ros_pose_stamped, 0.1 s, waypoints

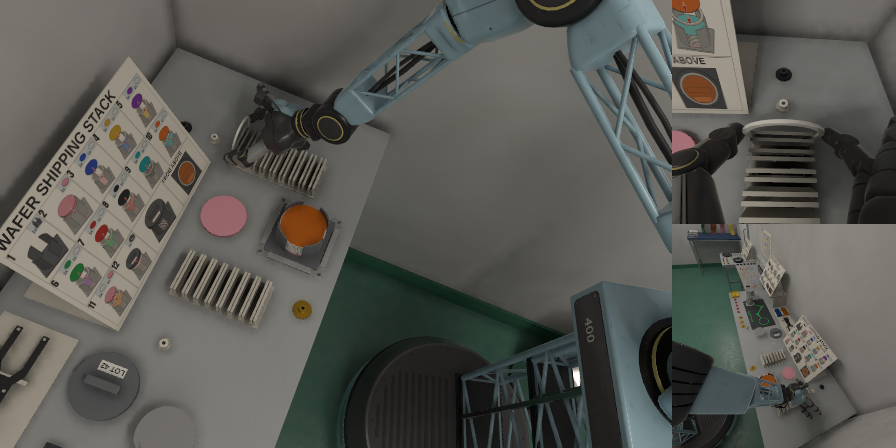R 735 -505 61, 68 -18 -71, -25 -97 1, 96, tips 0 -61 176, 30 124 158, 0 58 178, -30 124 157. Camera 640 159 1008, -13 -45 -88, -98 -9 19
pose: {position: {x: 0.7347, y: -0.5050, z: 0.0613}, orientation: {x: 0.917, y: -0.117, z: 0.377, w: 0.052}}
gripper: {position: 0.0959}
thumb: {thumb_x: 0.0000, thumb_y: -0.0613, thumb_z: 0.1759}
index: {index_x: 0.0303, index_y: 0.1239, index_z: 0.1578}
middle: {middle_x: 0.0000, middle_y: 0.0579, middle_z: 0.1782}
ring: {ring_x: -0.0303, ring_y: 0.1240, ring_z: 0.1572}

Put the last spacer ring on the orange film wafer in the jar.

pose: {position: {x: 0.7347, y: -0.5053, z: 0.0671}, orientation: {x: 0.917, y: -0.117, z: 0.377, w: 0.052}}
gripper: {position: 0.0815}
thumb: {thumb_x: 0.0000, thumb_y: -0.0608, thumb_z: 0.1759}
index: {index_x: 0.0303, index_y: 0.1199, index_z: 0.1608}
middle: {middle_x: 0.0000, middle_y: 0.0529, middle_z: 0.1782}
ring: {ring_x: -0.0303, ring_y: 0.1180, ring_z: 0.1622}
